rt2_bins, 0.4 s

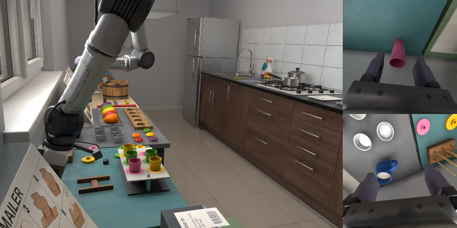R 244 -182 984, 1 15 -99, 18 97 15, 94. L 346 455 894, 22 -2 -97, 10 99 0, 60. Base. Camera 265 1199 1262, -30 -92 -24, -95 30 4

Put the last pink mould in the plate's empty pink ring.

0 128 128 128 128 128 128 0 141 127 107 128 128 128 116 128 128 128
